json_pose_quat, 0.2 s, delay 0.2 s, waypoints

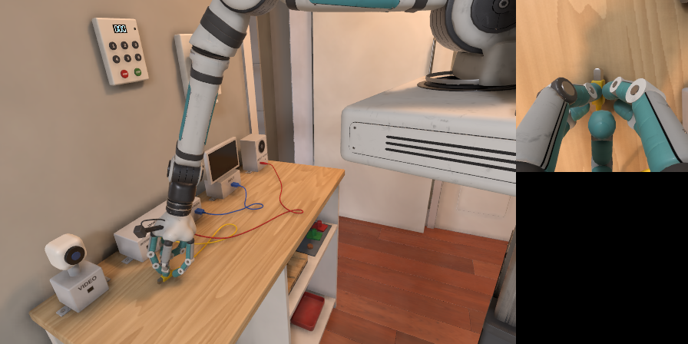R 554 348 25, 5 37 -93, 70 -67 -23, 22, tips 0 -14 146, 14 -5 147, 13 18 147, 13 -17 94, -21 -7 147. Base. Camera -38 570 512, 67 -63 -39, -71 -70 -9
{"arm": {"position": [0.554, 0.348, 0.025], "rotation": [0.163, -0.910, -0.370, -0.095], "gripper": 0.022, "thumb": [0.000, -0.014, 0.146], "index": [0.014, -0.005, 0.147], "middle": [0.013, 0.018, 0.147], "ring": [0.013, -0.017, 0.094], "little": [-0.021, -0.007, 0.147]}, "base": [0.000, 0.000, 0.000]}

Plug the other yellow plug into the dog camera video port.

{"arm": {"position": [0.552, 0.346, 0.023], "rotation": [0.144, -0.901, -0.379, -0.154], "thumb": [0.000, -0.013, 0.147], "index": [0.013, -0.004, 0.146], "middle": [0.012, 0.017, 0.146], "ring": [0.013, -0.017, 0.093], "little": [-0.021, -0.007, 0.146]}, "base": [0.000, 0.001, 0.000]}
